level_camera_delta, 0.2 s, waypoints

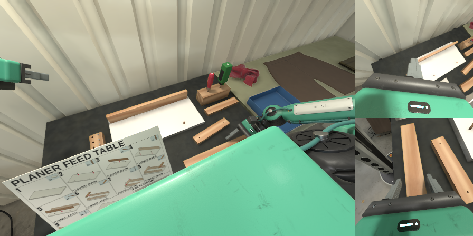R 264 606 276, -62 74 -27, -40 0 92, 70. L -410 273 348, 11 73 67, 98 1 -18, 0. Base. Head -25 55. Camera 649, 0 82 58, 100 0 0

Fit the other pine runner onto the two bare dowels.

R501519499499500500500 L499500500500500500500 B500500500
